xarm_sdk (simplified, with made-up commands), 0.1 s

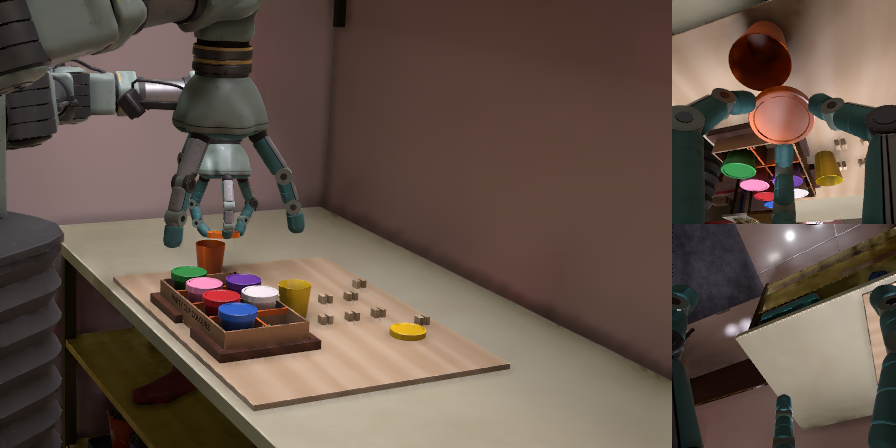R 448 57 311, 0 0 -100, 0 100 0, 142, tips 0 -82 147, 71 41 147, -71 41 147. L 78 714 98, 12 -15 -98, 39 92 -9, 49, tips 0 31 145, 30 -17 146, -28 -16 146. Base. Camera 1019 -914 598, -40 88 -25, 90 42 6
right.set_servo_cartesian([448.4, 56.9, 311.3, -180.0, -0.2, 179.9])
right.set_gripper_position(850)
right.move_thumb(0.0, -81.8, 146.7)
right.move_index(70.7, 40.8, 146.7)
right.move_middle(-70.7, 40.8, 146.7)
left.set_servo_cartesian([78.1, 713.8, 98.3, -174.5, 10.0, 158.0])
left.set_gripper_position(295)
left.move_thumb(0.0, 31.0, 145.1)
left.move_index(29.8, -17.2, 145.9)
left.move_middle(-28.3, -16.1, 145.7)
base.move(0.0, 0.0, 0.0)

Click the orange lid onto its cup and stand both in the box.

right.set_servo_cartesian([448.5, 57.2, 311.4, -180.0, -0.2, 179.9])
left.set_servo_cartesian([43.3, 733.0, 91.6, -173.9, 10.4, 158.1])
left.set_gripper_position(205)
left.move_thumb(0.0, 6.5, 134.6)
left.move_index(-4.9, 1.4, 126.9)
left.move_middle(5.5, 1.2, 126.8)
base.move(0.1, 0.0, 0.0)
